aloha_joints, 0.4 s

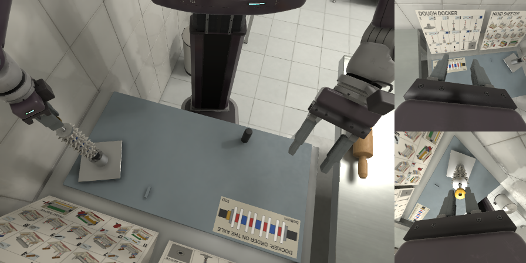R joints 32 24 64 40 0 52 -156, 453 -430 350, 0 0 -100, -82 -57 0, 25. L joints 6 6 60 79 100 26 50, 560 142 438, 63 -37 -68, -53 -85 -2, 53. Torso joints 936. Base. Camera 708 -70 849, -42 -1 -91, -3 100 1
[0.104, 0.101, 1.039, 1.381, 1.750, 0.461, 0.877, 0.57, 0.550, 0.418, 1.122, 0.695, -0.002, 0.906, -2.722, 0.26, 0.936, 0.000, 0.000, 0.000]

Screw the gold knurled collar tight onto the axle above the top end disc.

[0.103, 0.080, 1.083, 1.346, 1.727, 0.458, 0.903, 0.57, 0.551, 0.468, 1.052, 0.756, -0.002, 0.861, -2.723, 0.18, 0.937, 0.000, 0.000, 0.000]
